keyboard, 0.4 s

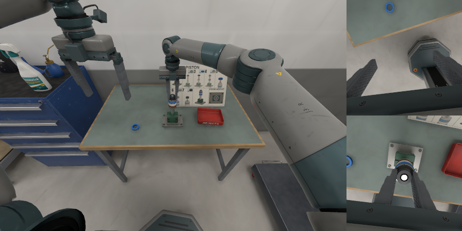R -4 423 575, 0 100 0, 100 0 3, 32. L -218 241 340, 0 100 0, 99 0 -14, 128. Base. Head 8 45. Camera 1417, 0 71 70, 100 0 0

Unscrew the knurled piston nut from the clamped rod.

R> f1 q19 x12
